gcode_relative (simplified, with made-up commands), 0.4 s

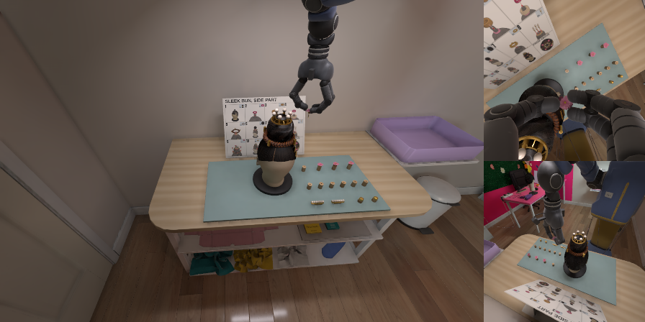R 833 -101 330, -1 -8 -100, -37 -93 8, 10, tips 0 -18 159, 15 14 160, -15 15 160. Base. Camera 139 13 658, 73 15 -66, 20 -98 0

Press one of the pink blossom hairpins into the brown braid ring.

G91 G1 X-16.1 Y50.0 Z18.6 A-0.3 B0.0 C11.5 S0.0
